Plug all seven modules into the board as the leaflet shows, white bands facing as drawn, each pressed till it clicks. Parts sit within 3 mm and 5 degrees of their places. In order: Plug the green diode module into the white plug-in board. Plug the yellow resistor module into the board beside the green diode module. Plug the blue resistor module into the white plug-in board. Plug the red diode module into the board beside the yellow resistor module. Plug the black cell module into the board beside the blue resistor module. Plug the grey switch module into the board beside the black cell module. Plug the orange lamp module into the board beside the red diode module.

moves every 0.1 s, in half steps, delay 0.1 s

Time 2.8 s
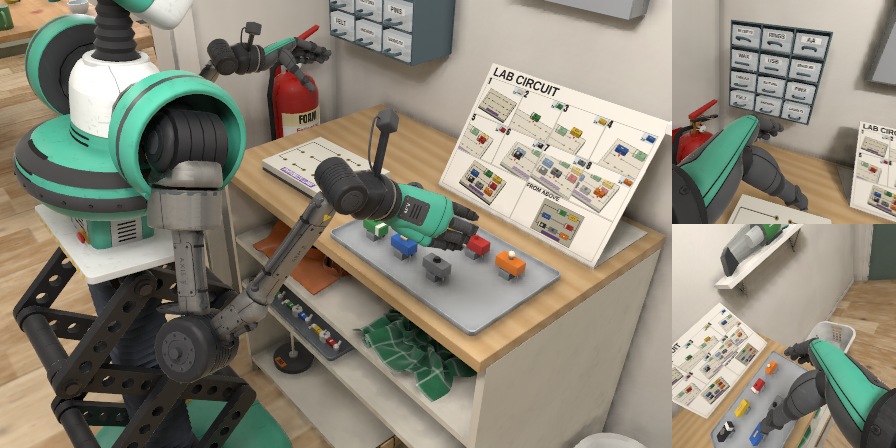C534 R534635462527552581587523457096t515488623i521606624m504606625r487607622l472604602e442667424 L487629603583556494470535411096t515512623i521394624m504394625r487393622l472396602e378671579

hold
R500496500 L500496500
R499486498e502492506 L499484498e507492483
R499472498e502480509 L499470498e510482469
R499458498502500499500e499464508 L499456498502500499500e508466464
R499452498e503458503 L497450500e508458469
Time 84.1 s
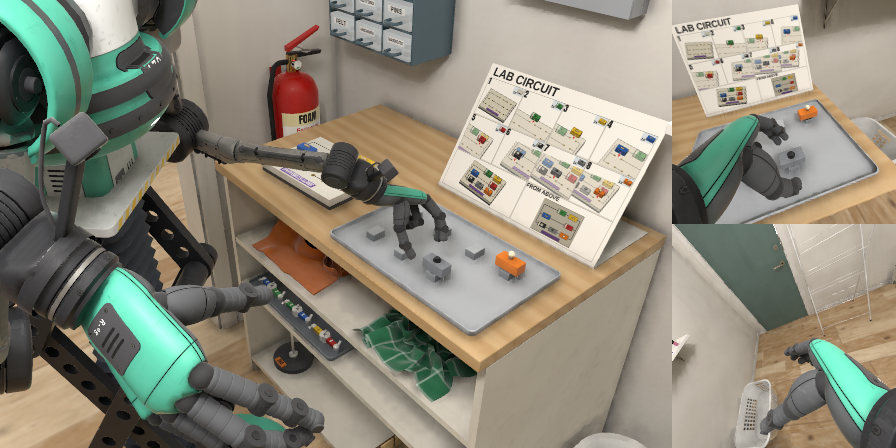C534 R483589339576552540532523408096t515488623i521606624m504606625r487607622l472604602e398624379 L536673491533588465422504438058t515490624i524417625m507417625r490460566l478461559e422628527

L531544508i500505500m500505500e537496512
L521544506t500496500i500502500m500502500
L510536502t501485498i500507499m499507498r500500498l501499499
L503524500t500499500i500501500m500501500r499500500l501500500
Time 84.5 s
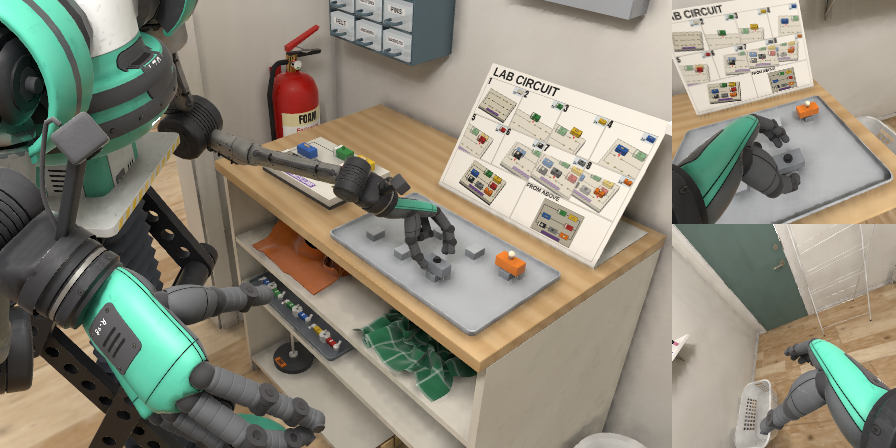C534 R483589339576552540532523408096t515488623i521606624m504606625r487607622l472604602e398624379 L541681492532588465422504438048t515484624i524421625m507421625r490460566l479461559e427628528

L500510500t500489499i500507500m500507499r500500499l500500499
Lt499506501i500498501m500498501r500500501l500500501
L501500502
hold
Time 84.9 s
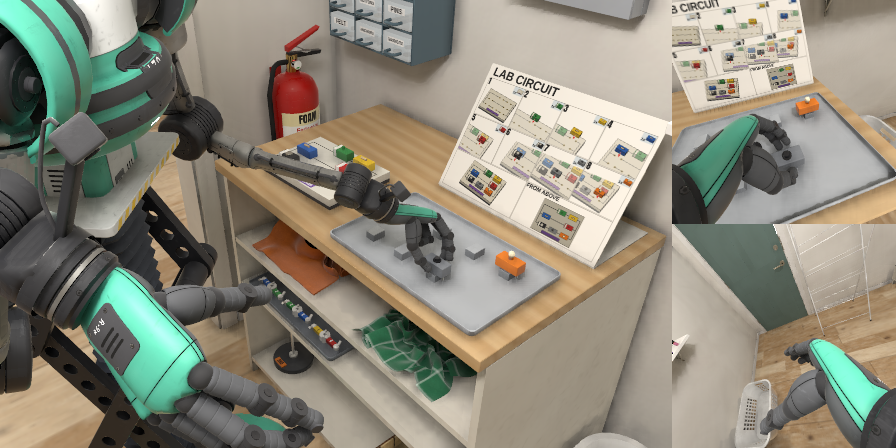C534 R483589339576552540532523408096t515488623i521606624m504606625r487607622l472604602e398624379 L541683492533588465422504438039t515479624i524425626m506425625r490460566l479461559e428628527

hold
Lt500493500i500507500m500506500
Lt500487500i500513500m500512500
Lt500488500i500513500m500512500
Lt500489500i500513500m500512500
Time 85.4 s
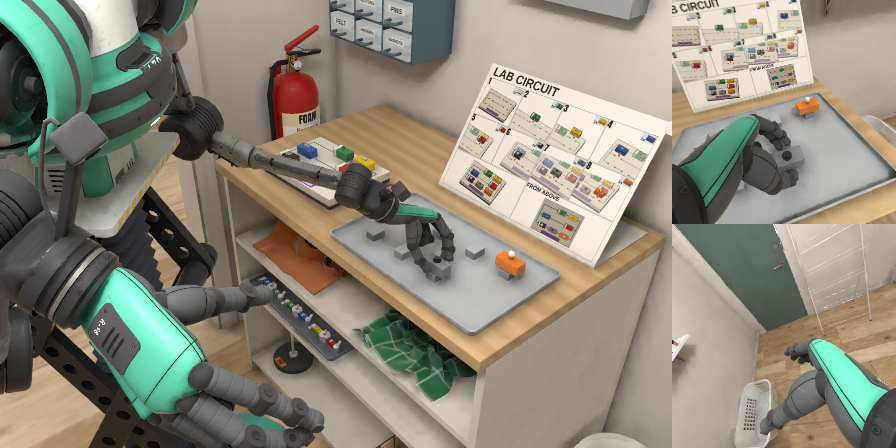C534 R483589339576552540532523408096t515488623i521606624m504606625r487607622l472604602e398624379 L541683492533588465422504438027t515474624i524432626m506431625r490460566l479461560e428628527

Lt500498500i500502499m500502500
Lt501493497i499504498m500502498r500500499l500500499
Lt502484495i498507497m500504497r500500497l500500497
Lt502480493i498510497m500508496l501500497
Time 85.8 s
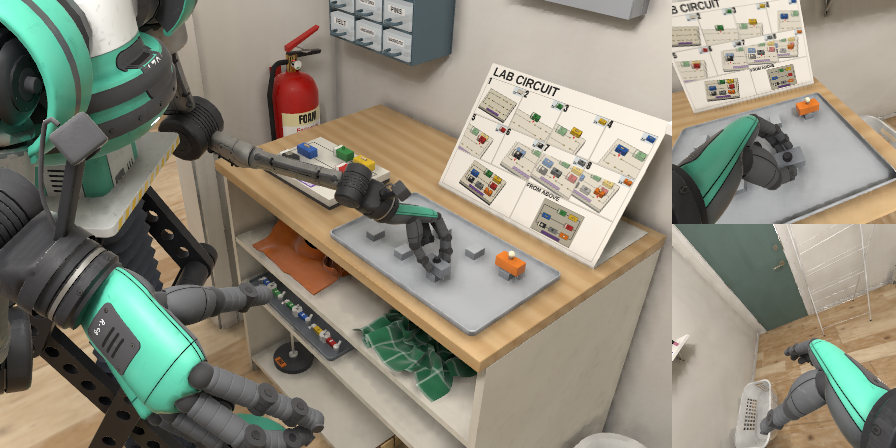C534 R483589339576552540532523408096t515488623i521606624m504606625r487607622l472604602e398624379 L541683492533588465422504438023t515473625i524436626m506435626r490460566l479461559e428628527

L500486500r500500497
L500460500t502481494i499512497m499509497r500500497l501499498
L497432505l501499498
L492412512r500500497l500500498e490494528
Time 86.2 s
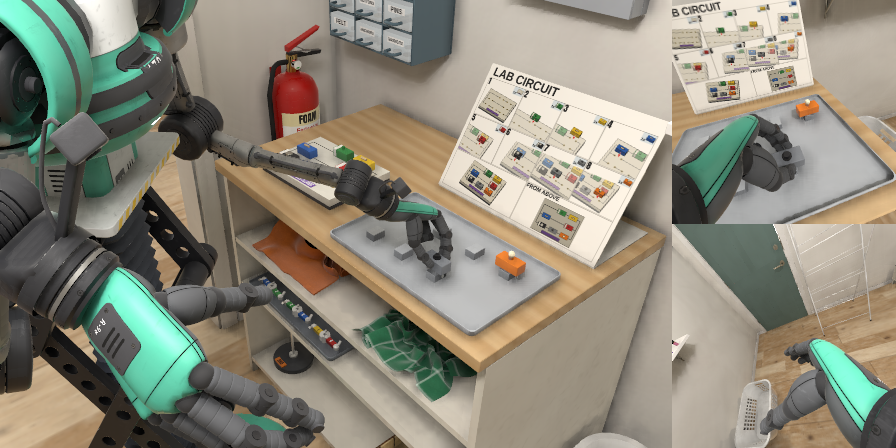C534 R483589339576552540532523408096t515488623i521606624m504606625r487607622l472604602e398624379 L541679492533588465422504438021t515471624i524436626m506435625r490460562l479460556e427628528

L477418534l500500498e477492544
L458442561500500500500i498511496r500499497l500500498e457486560
L442474586e436480570
L436490597500498500500r500499498l500499498e429470573
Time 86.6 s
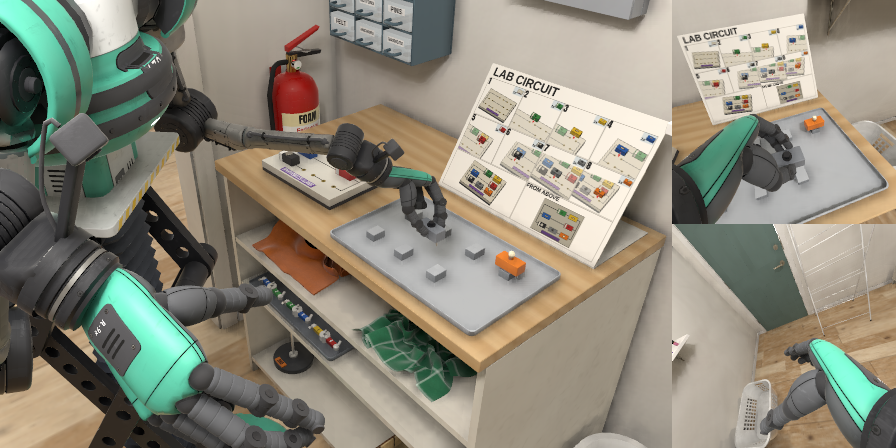C534 R483589338576552540532523408096t515488623i521606624m504606625r487607622l472604602e398624379 L537665498533588465422504438021t515471624i524436626m506435625r490460559l479460553e423626535

L436498599
L436500597
L436500597r500499499l500499499
L436500597500498500500
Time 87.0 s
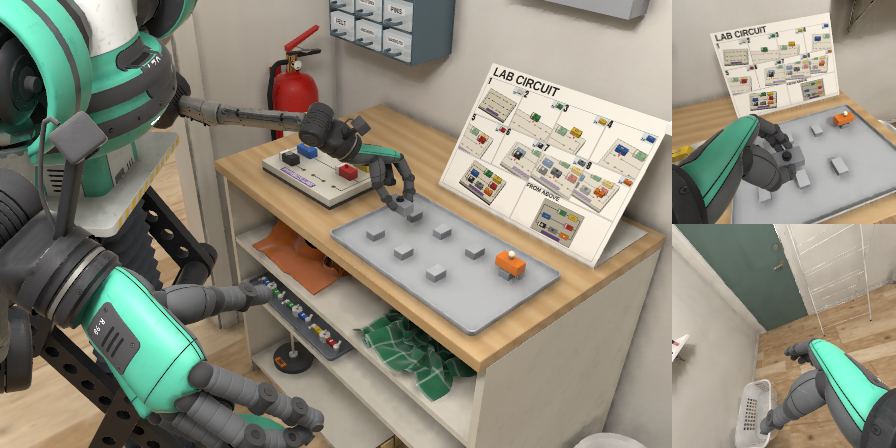C534 R483588339576552540532523408096t515488623i521606624m504606625r487607622l472604602e398624379 L524664518534588465423505437021t515471624i524436626m506435625r490459557l478459551e408619549

L436500599
L437500598r499499499e437432550
L437500598500498500500e443426547
L436500597e446426539
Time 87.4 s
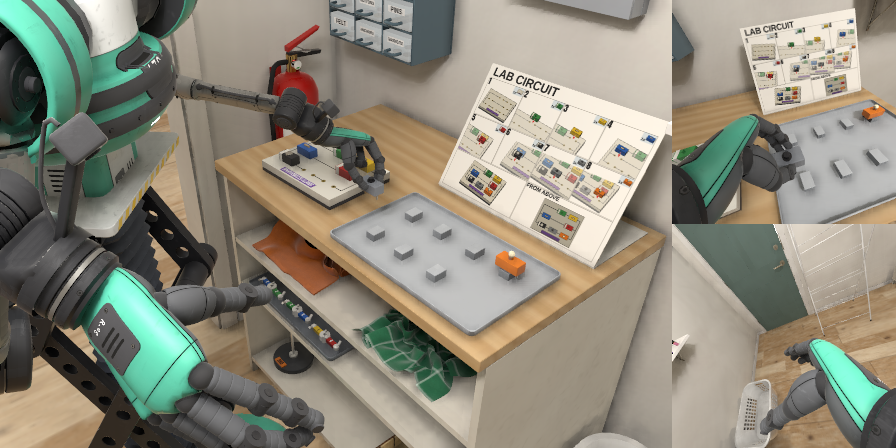C534 R483589339576552540532523408096t515488623i521606624m504606625r487607622l472604602e398624379 L511664538534588466423505436021t515471624i524436626m506435625r490458556l478458551e394607560

L434502598
L436502599
L439500597500498500500
L439502594
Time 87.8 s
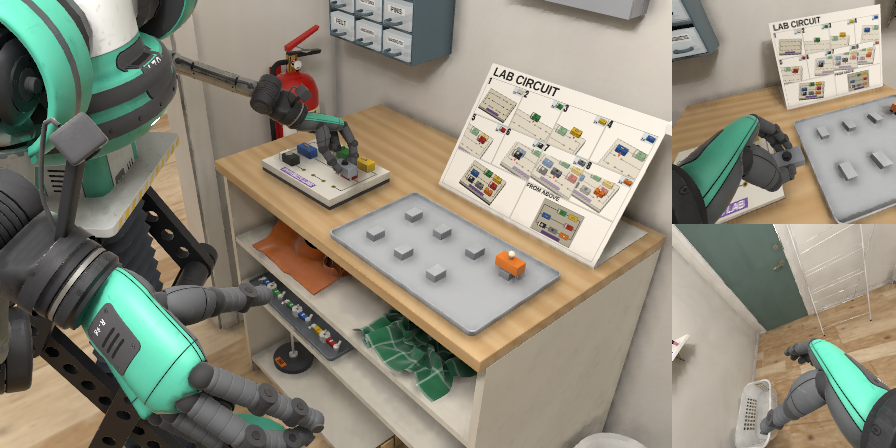C534 R483589339576552540532523408096t515488623i521606624m504606625r487607622l472604602e398624379 L497664560534587466424505435021t515471624i524436626m506435625r490457556l478458551e382589568

L440502593e466458498
L443502590501498502500e458488473
L446506584e464508465
L455524567e487506485
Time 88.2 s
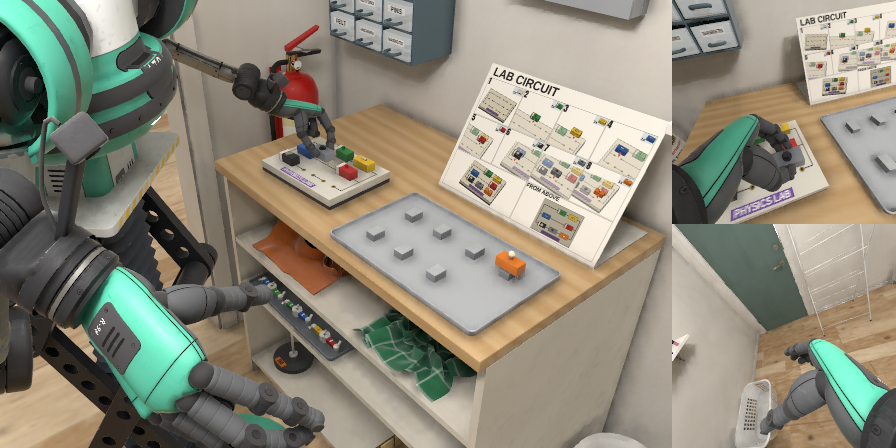C534 R483589339576552540532523408096t515488623i521606624m504606625r487607622l472604602e398624379 L486664576535588466425504434021t515471624i524436626m506435625r490457556l478458551e377583567

L466544552e505504503
L481552530500498500500e514516504
L492546515e512526495
L498528501e506522492
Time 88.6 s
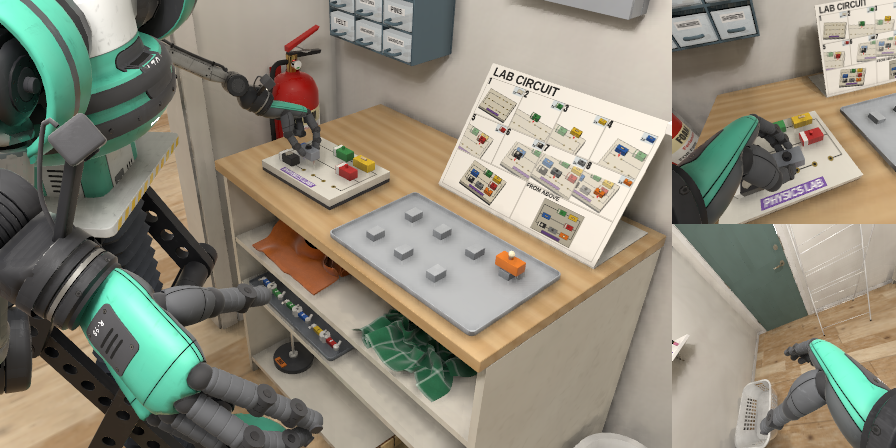C534 R483589339576552540532523408096t515488623i521606624m504606625r487607622l472604602e398624379 L479671587535588467425504434021t515471624i524436626m506435625r490457556l478458551e377584566

Le502510496
L499500498e500504497
Le499502498
hold
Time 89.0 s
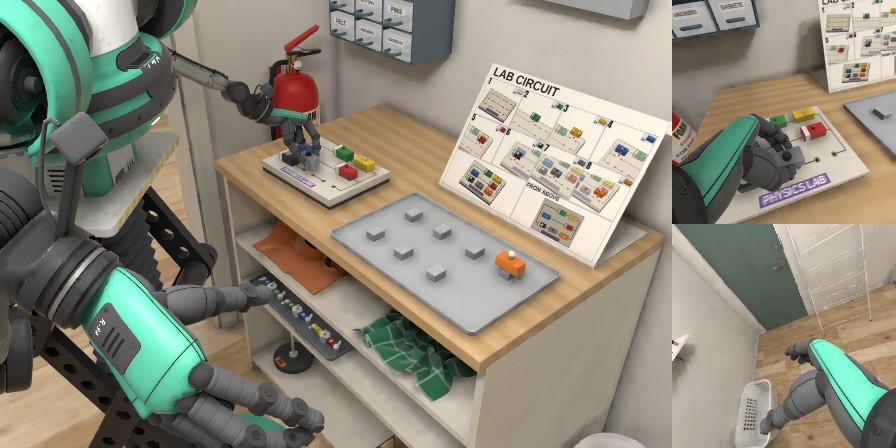C534 R483589339576552540532523408096t515488623i521606624m504606625r487607622l472604602e398624379 L479675587535588467425505433021t515471624i524436626m506435625r490457556l478458551e378587565

hold
hold
hold
hold
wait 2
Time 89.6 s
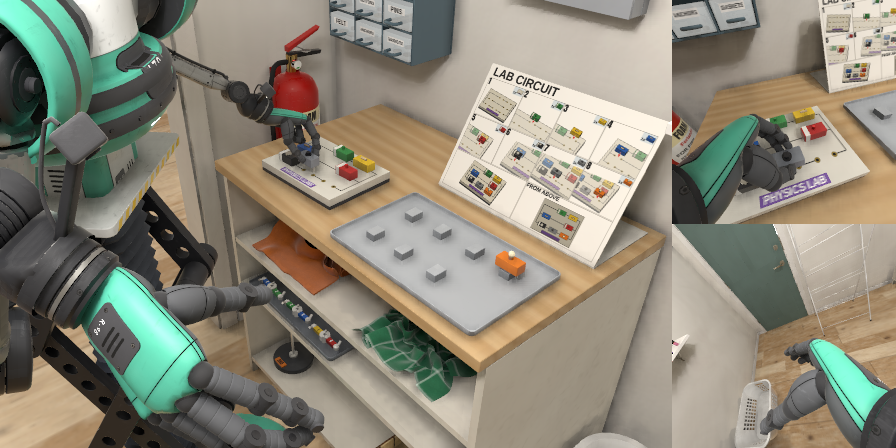C534 R483589339576552540532523408096t515488623i521606624m504606625r487607622l472604602e398624379 L479675587535588467426504433021t515471624i524436626m506435625r490457556l478458551e378587565

L502500499
hold
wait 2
L499504498e500504497
L496510498e499510493
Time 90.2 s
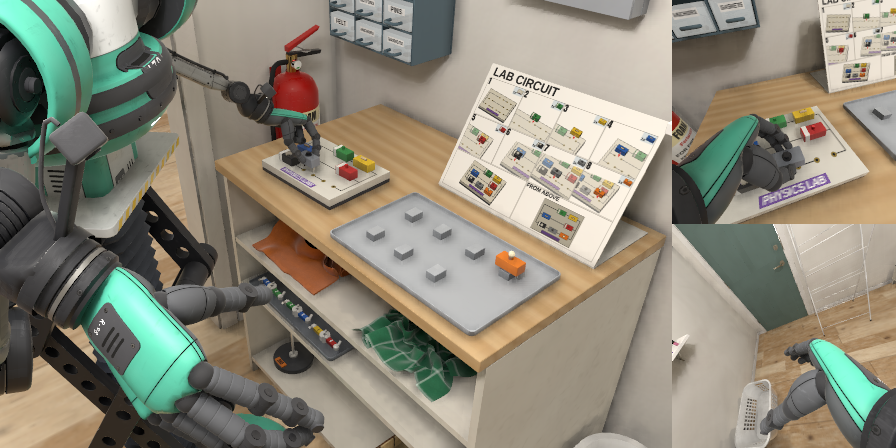C534 R483589339576552540532523408096t515488623i521606624m504606625r487607622l472604602e398624379 L479675587535588467426504433021t515471624i524436626m506435625r490457556l478458551e378587565

L497510500e498514489
L500508500e498518486
L501504502499500498500e499516487
L500506500e499516487
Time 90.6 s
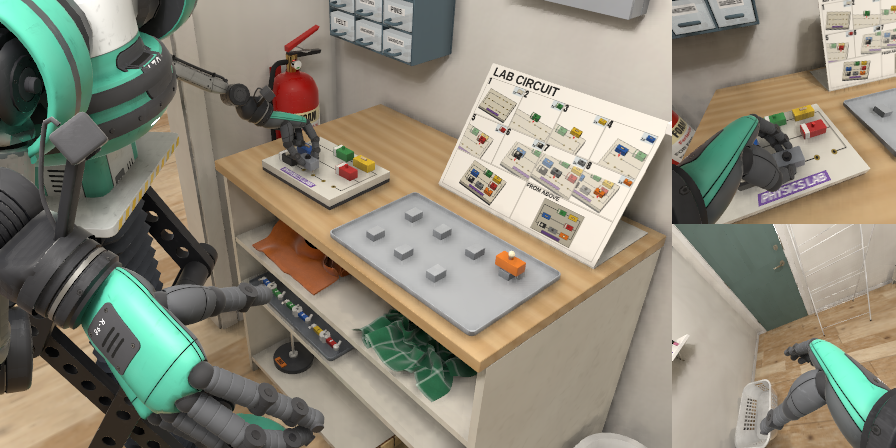C534 R483589339576552540532523408096t515488623i521606624m504606625r487607622l472604602e398624379 L479677587535588467426504433021t515471624i524436626m506435625r490457556l478458551e377590563

L498510501t501481494e499518487
L500512500e501520486
L499510498
hold
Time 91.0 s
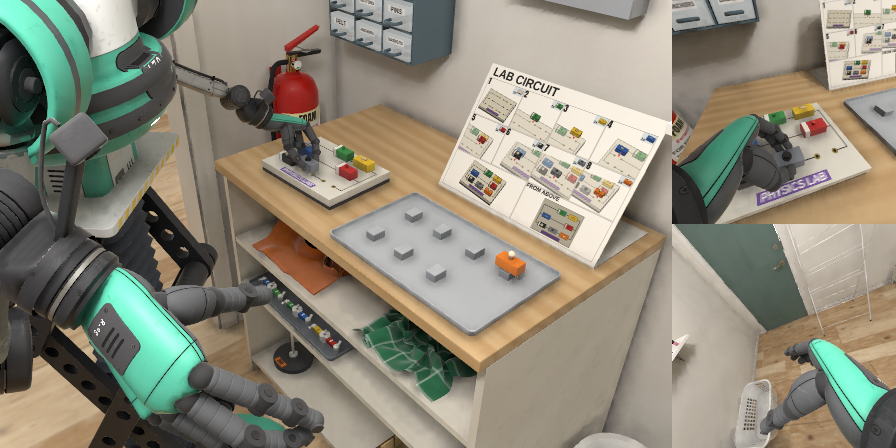C534 R483589339576552540532523408096t515488623i521606624m504606625r487607622l472604602e398624379 L478679587535587466426504433021t515472624i523436625m506436625r490457556l478458551e377593561

hold
hold
hold
L500512500t502471489i498516495m500513495
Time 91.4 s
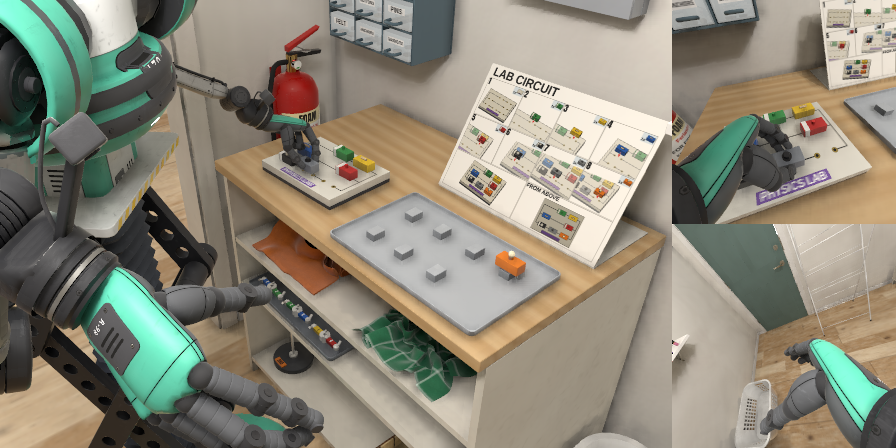C534 R483589339576552540532523408096t515488623i521606624m504606625r487607622l472604602e398624379 L478679587535587466426504433021t515472624i523436625m506436625r490457556l478458551e377594560

L500520500t503465485i497519493m500516493e506520489
L501526502t504464484i497520492e508528482
L500526500m499516493e507528481
L500524500t503464484e508520488
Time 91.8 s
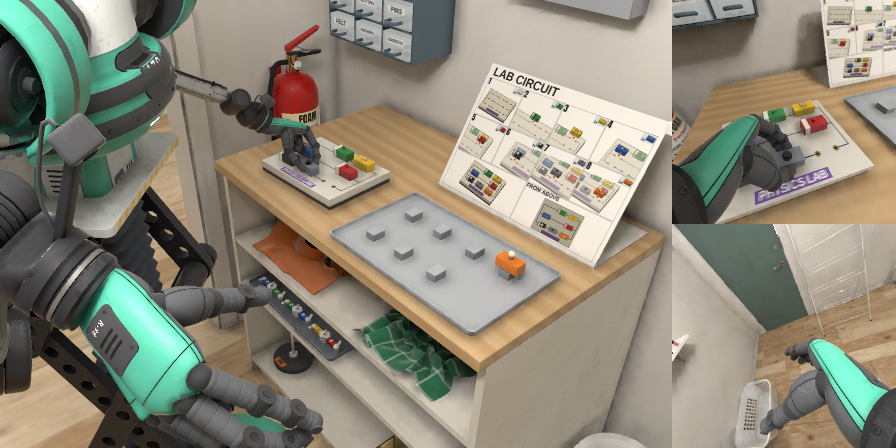C534 R483589338576552540532523408096t515488623i521606624m504606625r487607622l472604602e398624379 L478681587536587466426505433020t515471624i523436625m507436625r490457556l478458551e378596558

L502516499e505512493
L502508499e499506493
L502498499e496506490
L502496499e495508486
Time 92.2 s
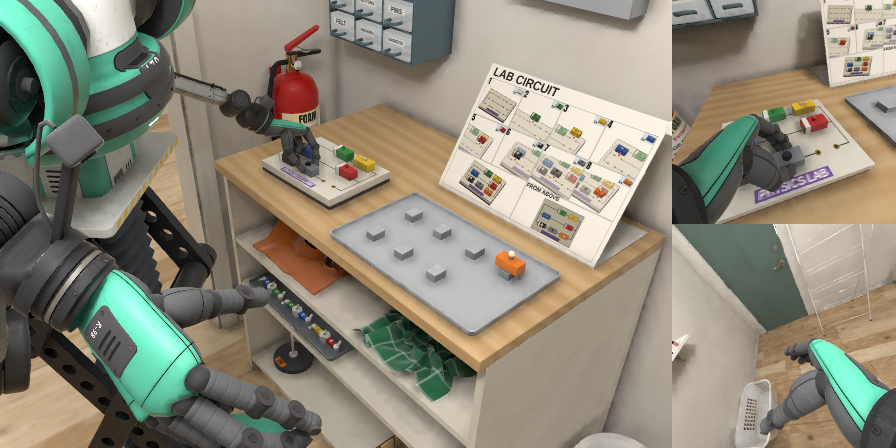C534 R483589338576552540532523408096t515488623i521606624m504606625r487607622l472604602e398624379 L478682587536587466426505433020t515471624i523437625m507436625r490457556l478458551e378598557

L503494500e497510487
Lt505464484e498508491
L503494500
hold
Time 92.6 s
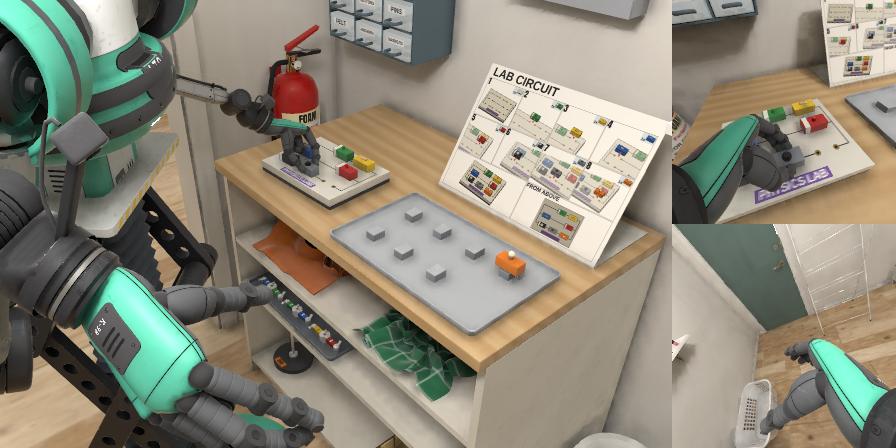C534 R483589339576552540532523408096t515488623i521606624m504606625r487607622l472604602e398624379 L478681587535587466426504433020t515471624i523437625m507436625r490457556l478458551e377600554

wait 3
L502496499t502480494i499510497m499509497
Lt500501500i500501500m500501500
L500478497i500499500m500499500
L499456496t500501500i500498500m500498500e482492486
L504434489t501501500i500498500e478504466
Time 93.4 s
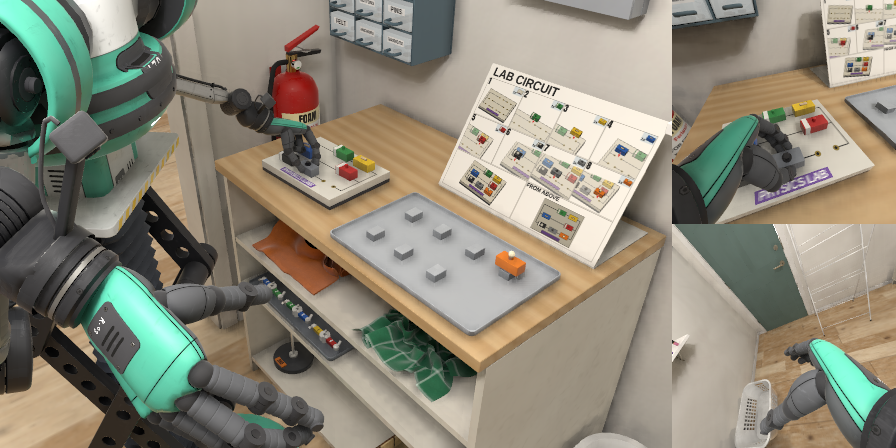C534 R483588339576552540532523408096t515488623i521606624m504606625r487607622l472604602e398624379 L479680587535587466426504433023t514474624i523436626m506435625r490457556l478458551e377600554

L511428477501500502500t501504500i500495500m500496500r500501502l500501501e482520452
L538442453501502502500t501508500i500491500m500490500r500501504l500502504e500534455
L562466432501502502500t500512500i500486500m500486500l501503504
L580486419t500514500i500485500m500485500r500501506l501501505
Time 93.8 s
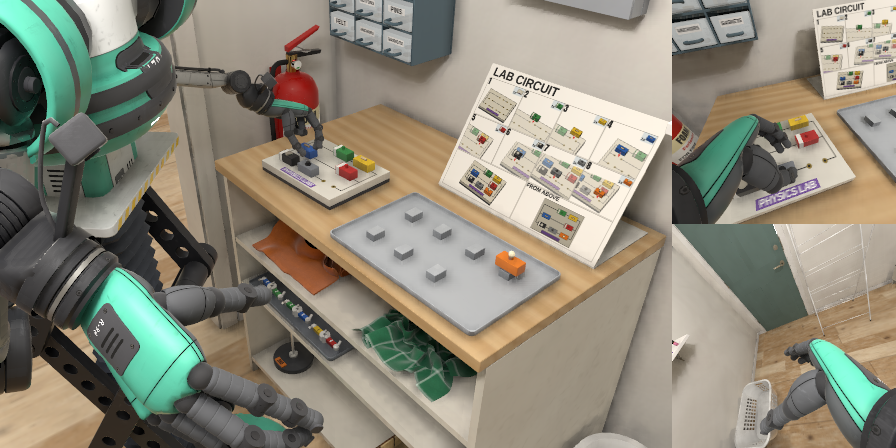C534 R483589339576552540532523408096t515488623i521606624m504606625r487607622l472604602e398624379 L483667580535588466425504434036t515479624i523428626m506427625r490459559l478460553e375605545

L583496413t500510500m500491500e546556468
L583498413501502502500r500499503l501500503e551552471
L583500413r500500502l500500502e553542485
L583498413i501500500r500500502l500500502e559542480
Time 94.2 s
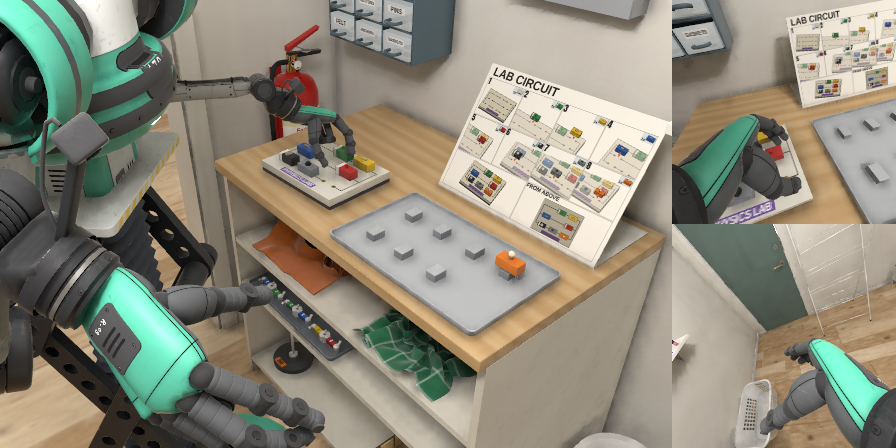C534 R483589339576552540532523408096t515488623i521606624m504606625r487607622l472604602e398624379 L498666565534588467425504434060t515491624i523416626m506416625r490459563l479461557e382613540

L582500415501502502500e564540479
L583500413r500501501e568536486
L583500413503502500500e570530492
L585500415e575530482
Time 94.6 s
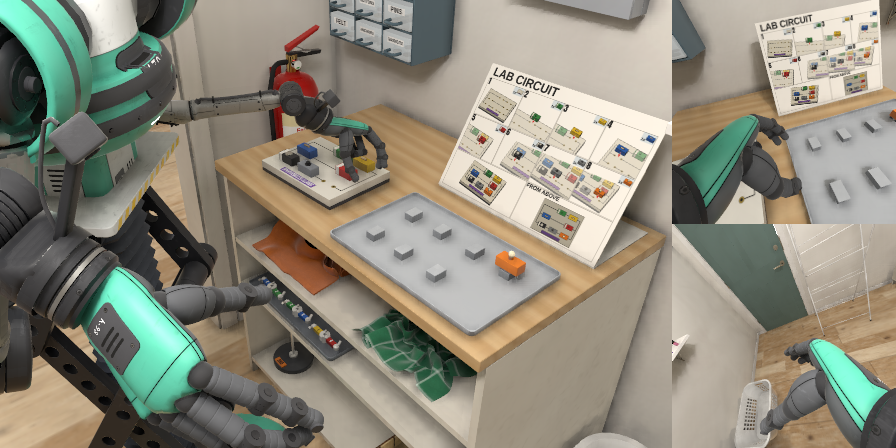C534 R483589339576552540532523408096t515488623i521606624m504606625r487607622l472604602e398624379 L517666546533589467424504435061t515491624i524416626m506416625r490460566l478461559e399623536

L582498415e579524484
L583498413500502500500e582520481
L582498415501502502500e584512490
L583500413501502502500e589510483
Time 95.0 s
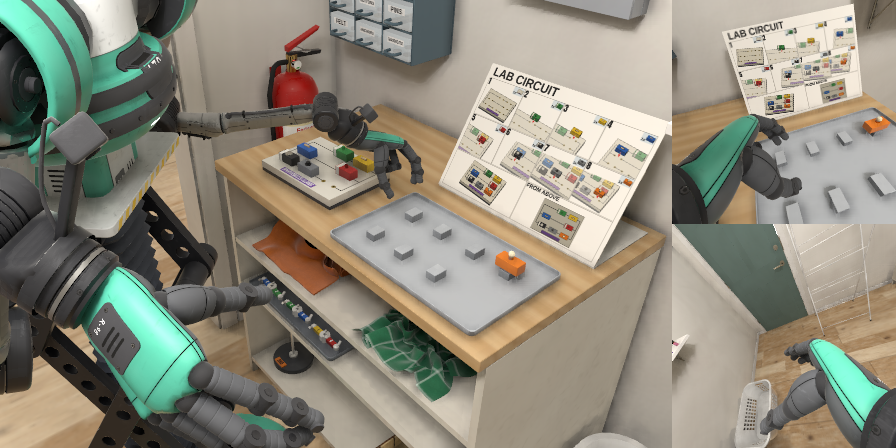C534 R483588339576552540532523408096t515488623i521606624m504606625r487607622l472604602e398624379 L533666528532589467423505436061t515491624i524416626m506416625r490460566l478461559e415627532

L582498415e592502486
L583500413500502500500e592500478
L582498415e595490481
L582500415501502502500e597486471
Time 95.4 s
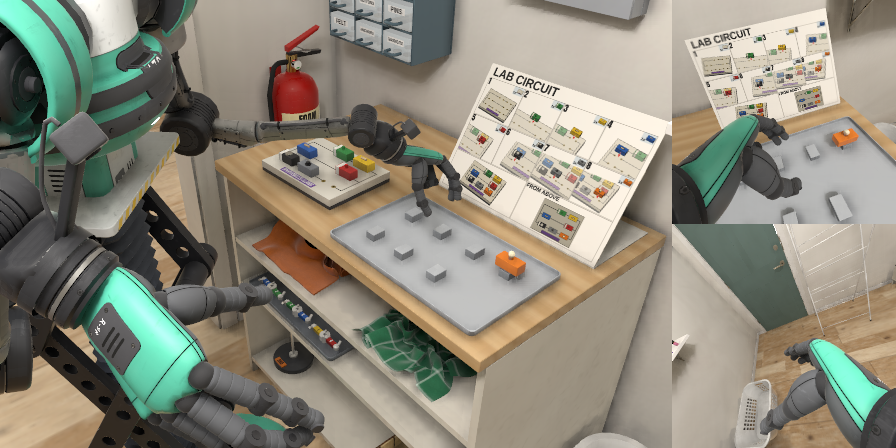C534 R483589339576552540532523408096t515488623i521606624m504606625r487607622l472604602e398624379 L550666511531589468422504437061t515491624i524416626m506416625r490460566l478461559e434627529

L580500416e598476475
L573508422e592472480
L561516436502502499500e580468488
L541530459e557474492
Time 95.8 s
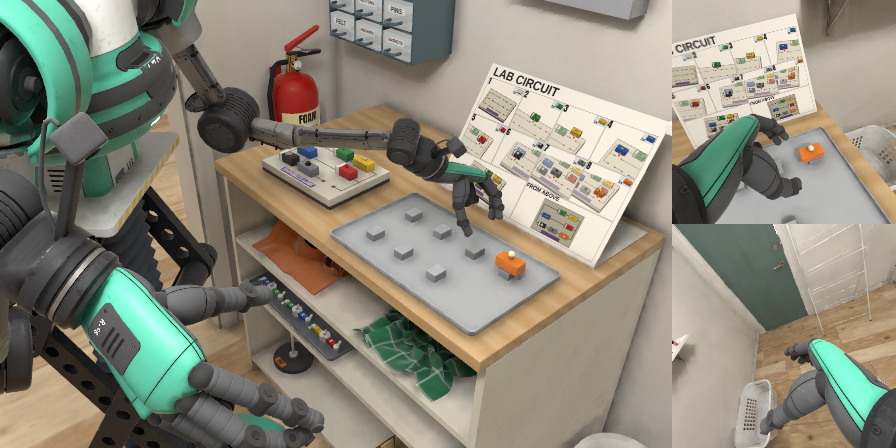C534 R483589339576552540532523408096t515488623i521606624m504606625r487607622l472604602e398624379 L564666496530590469422505438061t515491624i524416626m506416625r490460566l478461559e448623525

L523536477e533484489
L506528492e513494494
Le503500495
L498502501
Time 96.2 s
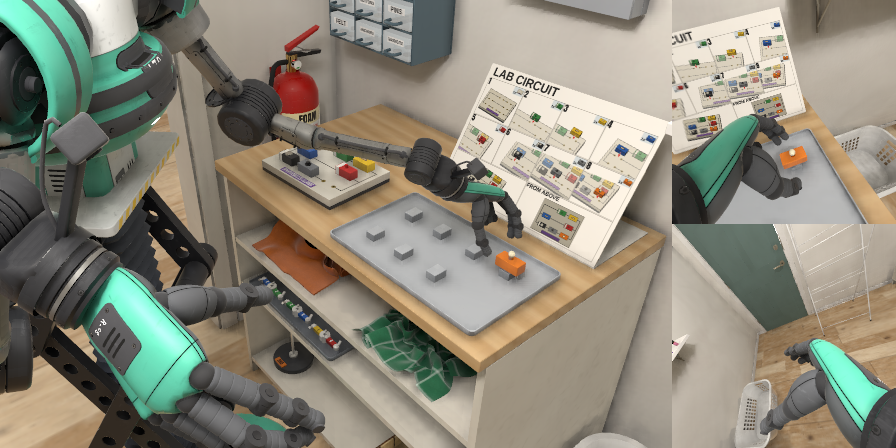C534 R483589339576552540532523408096t515488623i521606624m504606625r487607622l472604602e398624379 L570672490530590469421505439061t515491624i524416626m506416625r490460566l478461559e457619523

hold
hold
hold
L515518502498498501500t500495500i500505500m500505500e523488499
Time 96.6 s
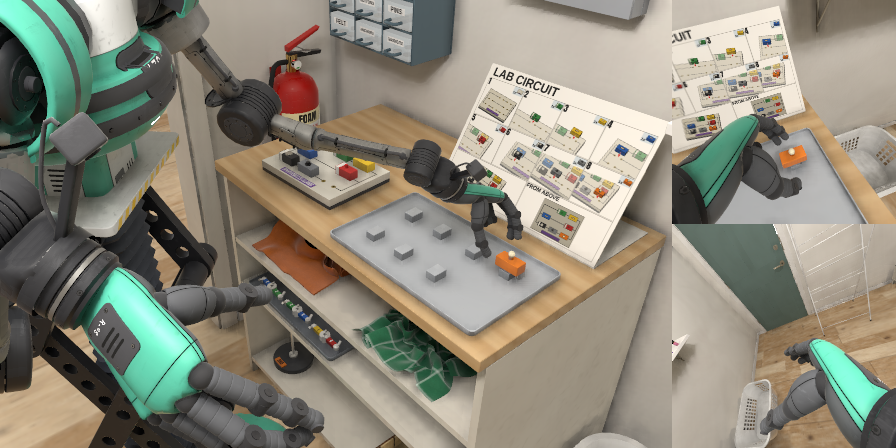C534 R483589339576552540532523408096t515488623i521606624m504606625r487607622l472604602e398624379 L570672490530590469421505439061t515491624i524416626m506416625r490460566l478461559e456619523

L531534505e540476494
L534544508t500495500i500505500m500505500
L524542506t500501500i499500500m500501500
L511536504t500491499i499505499m500505499r500500499l501500499
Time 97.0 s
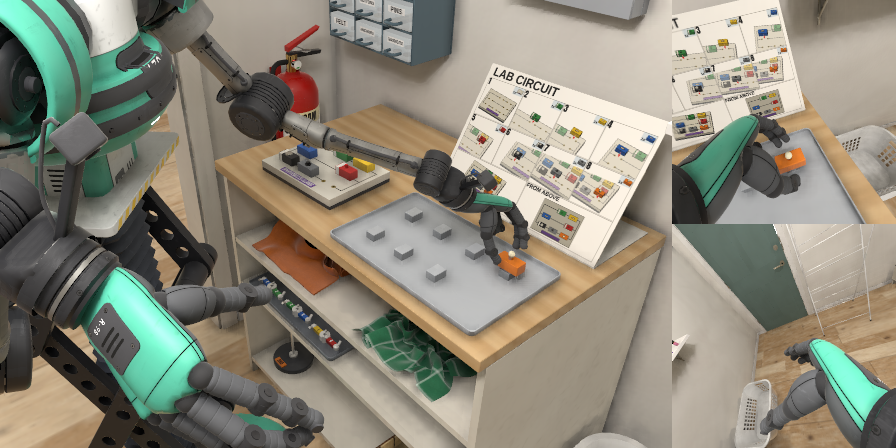C534 R483589339576552540532523408096t515488623i521606624m504606625r487607622l472604602e398624379 L575680492530590468422504438051t515487624i524421626m506421625r490460566l478461559e464615520

L504522502500500500500t500499500i500502500m500502500r500500501l501500500
L498512501t500494500i500504500m500504500r500499500
Lt500501500i500499500m500499500r500500501
L500500500i500499500
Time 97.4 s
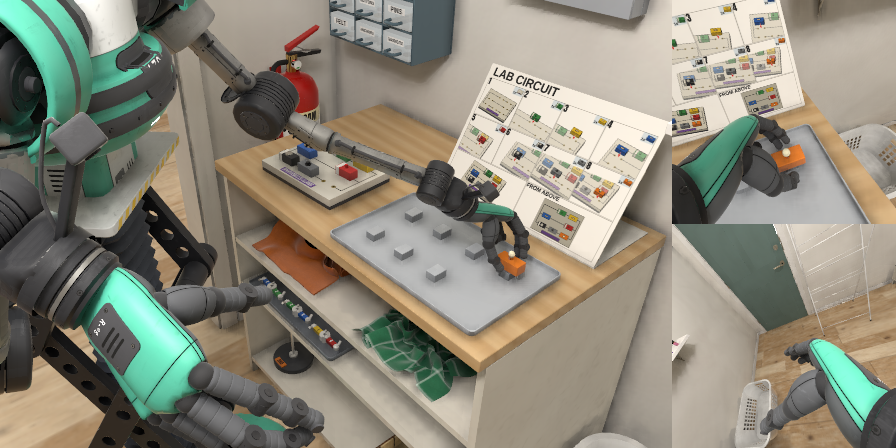C534 R483589339576552540532523408096t515488623i521606624m504606625r487607622l472604602e398624379 L576683492530590468422504438043t515482624i523424625m506424625r490460566l479461559e465614518

Lt500502500m500498500
hold
Lt500495500i500505500m500505500
Lt500489500i500511500m500511500
Lt500488500i500512500m500512500
Lt500490500i500512500m500512500
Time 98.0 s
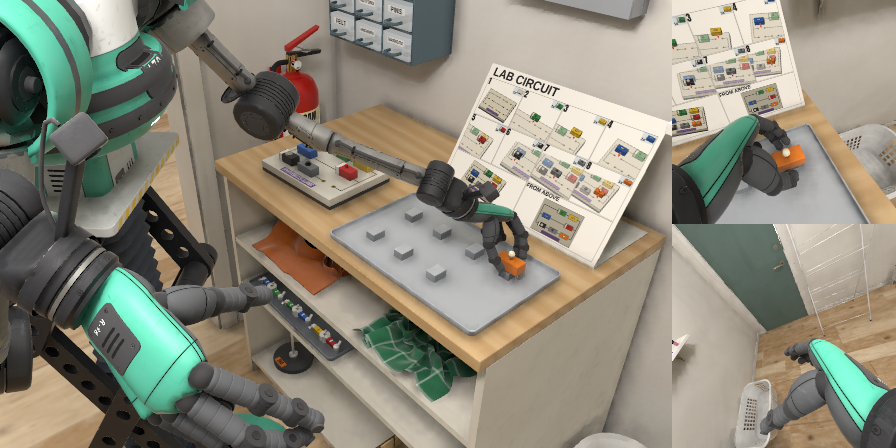C534 R483589339576552540532523408096t515488623i521606624m504606625r487607622l472604602e398624379 L576683492530590468422504438030t515476624i524431625m506431625r490460566l479461559e465614518

Lt500490500i500508500m500510500
Lt500498499i500501499m500501499
Lt501489496i499503498m500503497r500500498l500500498
Lt502481494i499507497m499506496r500500497
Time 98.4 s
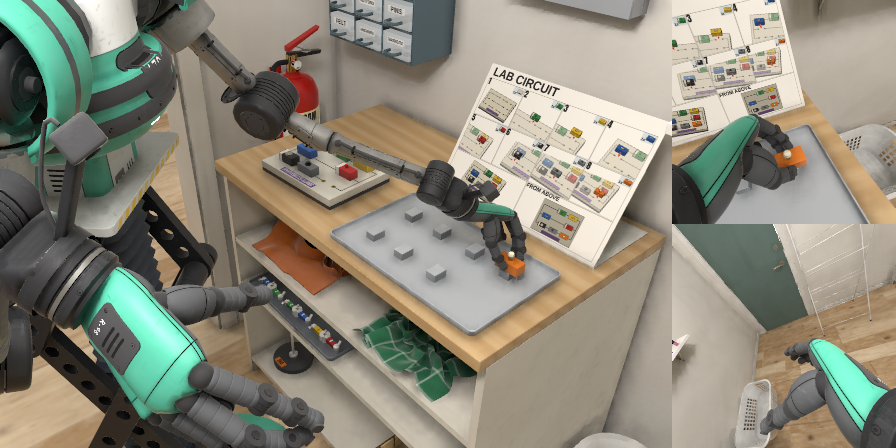C534 R483589339576552540532523408096t515488623i521606624m504606625r487607622l472604602e398624379 L576683492530590468422504438022t515474625i524436626m506436626r490460566l479461559e465614518

L500486500t502481494i499509497m499508496r500500497l501500497
L500458500t502481494i499511497m499510496r500500497
L495430507r500500497l501500498
L483412515r500500497l500500498
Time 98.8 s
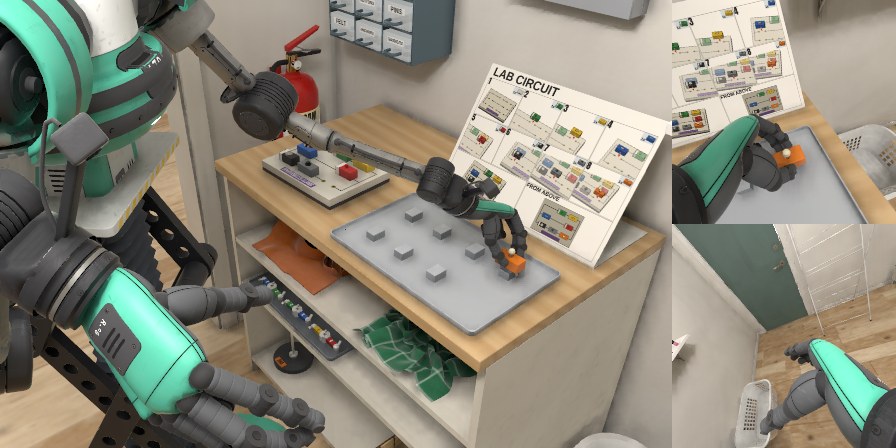C534 R483589339576552540532523408096t515488623i521606624m504606625r487607622l472604602e398624379 L576680492530590468422504438021t515471624i524436625m506436625r490460563l479461556e464615520

L462422533i498510497m500509497r500500497l500500498e460516564
L438450557500498500500e441518578
L420480576t501481494r500499497l500499498
L413494582
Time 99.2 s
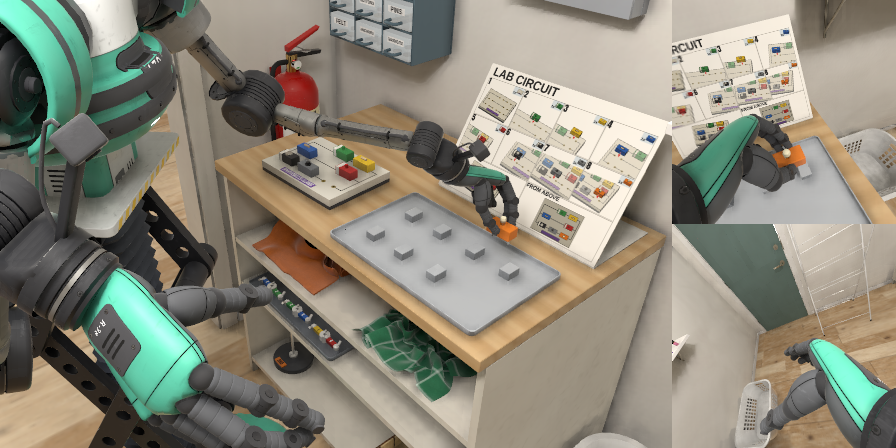C534 R483589338576552540532523408096t515488623i521606624m504606625r487607622l472604602e398624379 L569666498531590469422505437021t515472624i524436625m506436625r490460560l479461554e456618531

L411498584498500501500
L410500582t502481494r500499499l500499499
L413500582498498501500
L411502584e416470577
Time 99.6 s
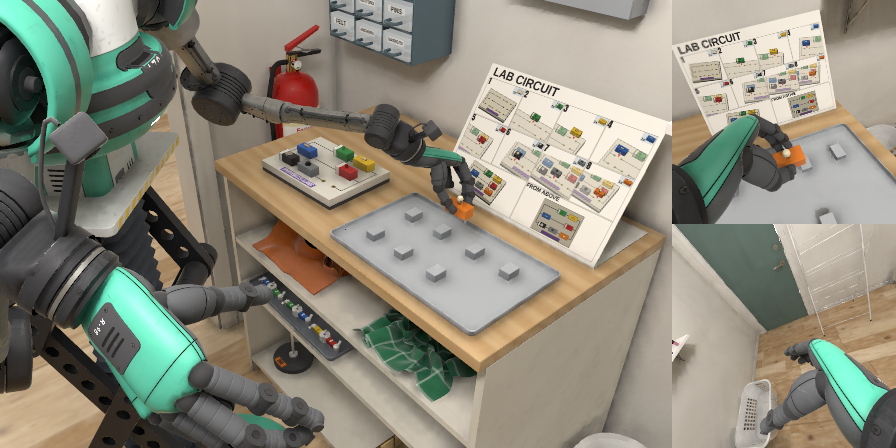C534 R483589339576552540532523408096t515488623i521606624m504606625r487607622l472604602e398624379 L550665516531590469423504437021t515471624i524436625m506436625r490459557l478459552e434618551

L412502585r499499499l500499499e416458577
L411502584e416450571
L413500582501498502500e415446561
L413500582r500499499e417440554
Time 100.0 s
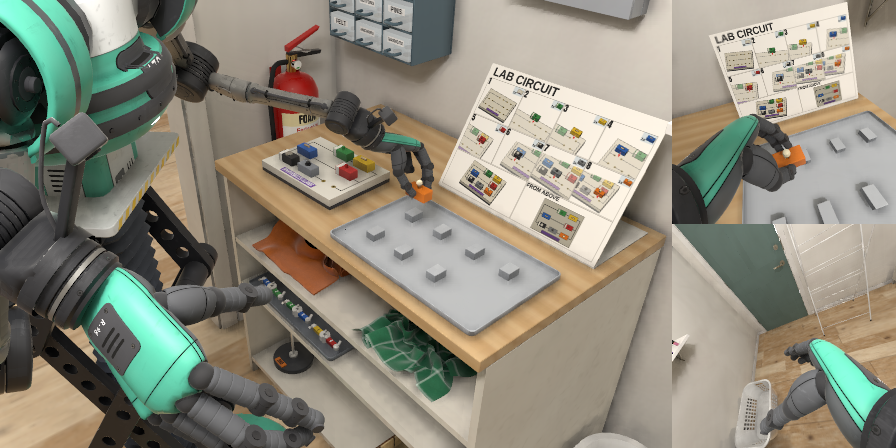C534 R483589339576552540532523408096t515488623i521606624m504606625r487607622l472604602e398624379 L532665533531590469423504436021t515471624i524436625m506436625r490458556l478458551e417609565

L413500582e418436546
L413502582e417434536
L413502582500498500500e416436523
L413500582
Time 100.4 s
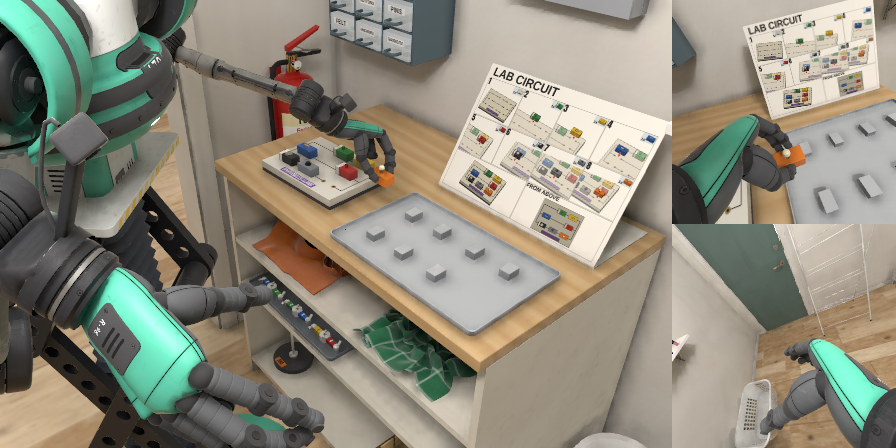C534 R483589339576552540532523408096t515488623i521606624m504606625r487607622l472604602e398624379 L515665550531590470424504435021t515471624i524436625m506436625r490457556l478458551e400596572

L413500582
L414502581
L423514573500498500500e440464486
L438534560e460488482
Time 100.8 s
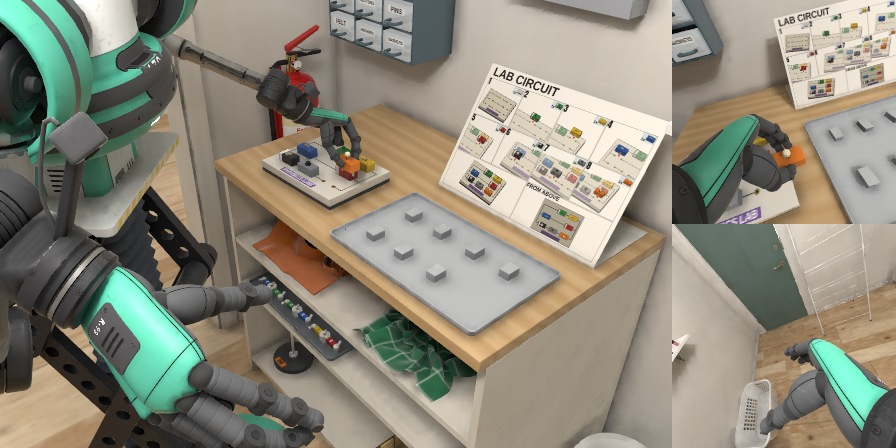C534 R483589339576552540532523408096t515488623i521606624m504606625r487607622l472604602e398624379 L499665564531590470424504435021t515471624i524436625m506436625r490457556l478458551e389587573

L461548540
L480554520
L494542505
hold
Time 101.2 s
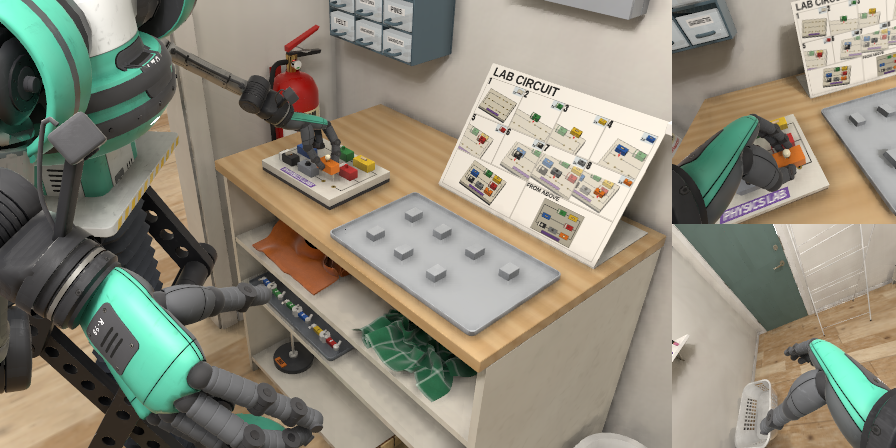C534 R483589339576552540532523408096t515488623i521606624m504606625r487607622l472604602e398624379 L490674573531590470425504434021t515471624i524436625m506436625r490457556l478458551e384588570

hold
hold
L500500500
hold
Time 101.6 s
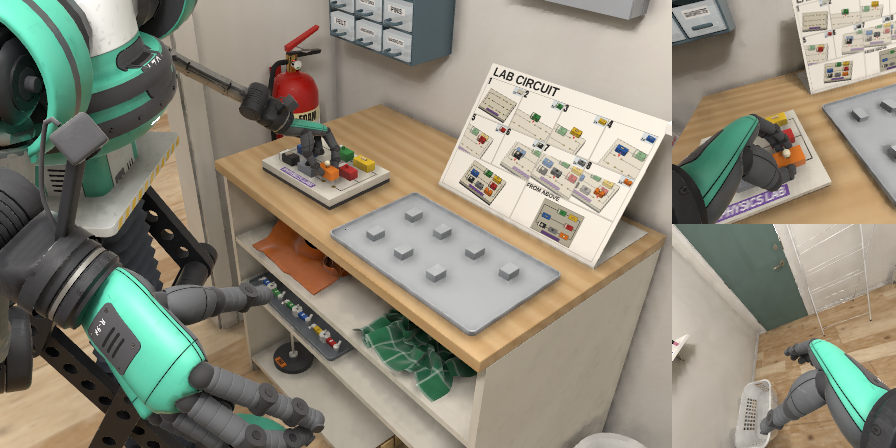C534 R483589339576552540532523408096t515488623i521606624m504606625r487607622l472604602e398624379 L490676573531590470425504434021t515471624i524436625m506436625r490457556l478458551e384589569

hold
hold
L501502502
L501504504497502500500
hold
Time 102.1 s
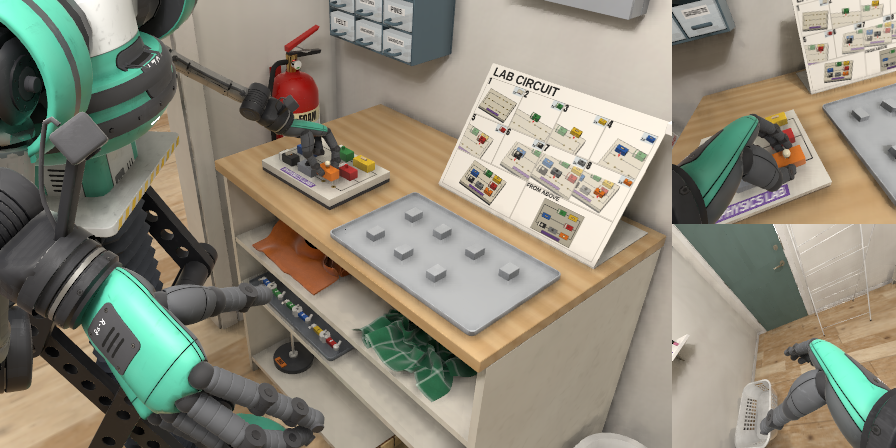C534 R483589339576552540532523408096t515488623i521606624m504606625r487607622l472604602e398624379 L490676573531590470425504434021t515471624i524436625m506436625r490457556l478458551e385589570

L500504503
L500506500
L500506500
L500508500
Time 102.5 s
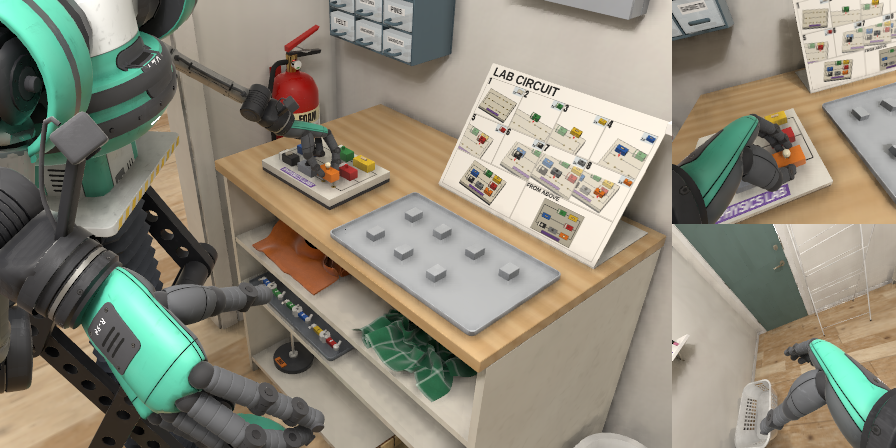C534 R483589339576552540532523408096t515488623i521606624m504606625r487607622l472604602e398624379 L490677573531590469424503435021t515471624i524436625m506436625r490457556l478458551e386588570

L502512499
hold
hold
L498502501
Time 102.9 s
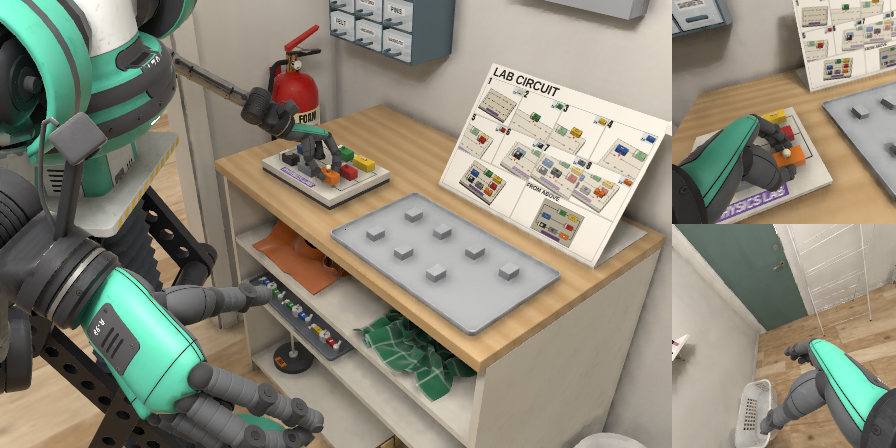C534 R483589339576552540532523408096t515488623i521606624m504606625r487607622l472604602e398624379 L490679573531590469424504435021t515471624i524436625m506436625r490457556l478458551e386590570

hold
hold
L500510500t503472489i498515495m499514494r500500501
L500520500t504465485i497519493m499517492
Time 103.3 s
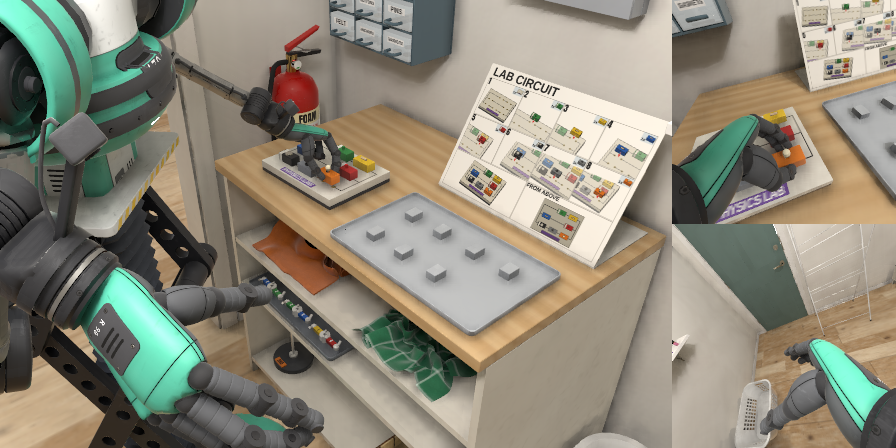C534 R483589339576552540532523408096t515488623i521606624m504606625r487607622l472604602e398624379 L490679573531590469424504435021t515471624i524436625m506436625r490457556l478458551e386590570

L500526500t504464484m499518492r500499500
L498526501i497520493
L498524501m500518492
L498516501
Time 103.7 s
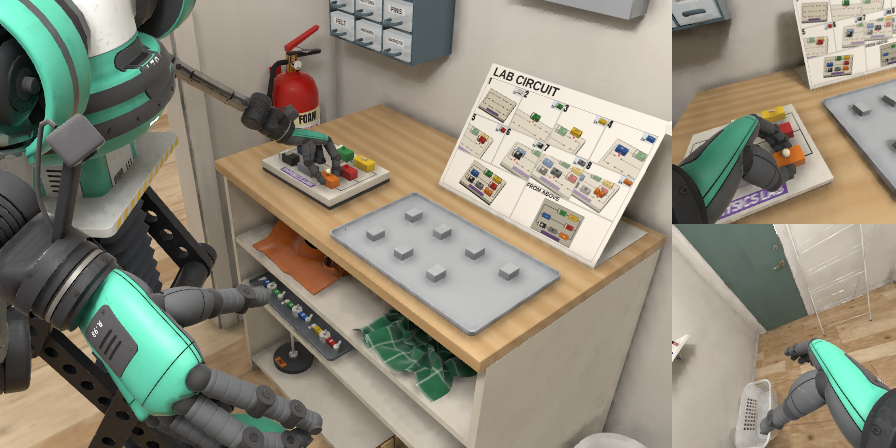C534 R483589338576552540532523408096t515488623i521606624m504606625r487607622l472604602e398624379 L490682573532589469424504435019t515471624i523436625m505436625r490457556l478458551e387592569

L498508501
L500498500
L500496500
L500494500500500500500
